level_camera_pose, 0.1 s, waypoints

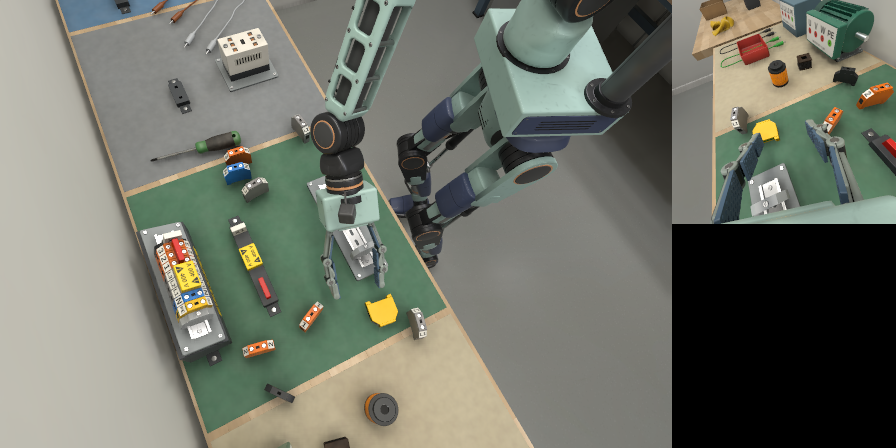R 103 721 190, 19 68 -71, -96 -1 -27, 74. Base. Camera 803, 8 92 39, 100 -9 0
R526680297519568429404499473074 B500500500

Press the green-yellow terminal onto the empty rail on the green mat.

R534680298522574436406499466074
